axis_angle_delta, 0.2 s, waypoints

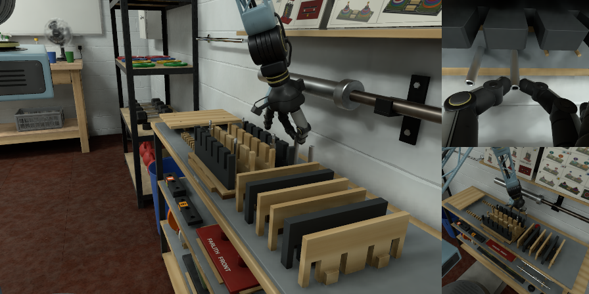R 796 -104 113, 43 0 -90, 11 99 5, 9, tips 0 -18 175, 30 118 163, 0 14 177, -30 117 163. Camera 180 -799 389, 44 83 -33, 89 -47 1

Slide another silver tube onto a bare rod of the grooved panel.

position: -0.4 0.4 3.0; rotation: 0.72 -0.11 0.69 0.1; gripper: 0.0; thumb: 0.0 1.2 -0.5; index: 0.0 -0.8 0.6; middle: 0.0 -2.0 -0.8; ring: 0.0 -0.8 0.5
